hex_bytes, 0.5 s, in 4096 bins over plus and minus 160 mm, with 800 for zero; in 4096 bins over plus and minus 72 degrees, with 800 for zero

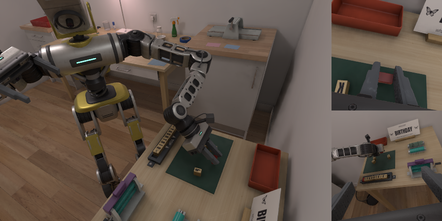R -365 244 448, 86 46 -21, -32 15 -94, 110. L 128 544 393, 62 70 -35, -50 1 -87, 23. Base. Camera 605, -5 64 77, 100 8 0

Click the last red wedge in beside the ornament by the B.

8008008008008008000005839604B158181BADAFFF800800800
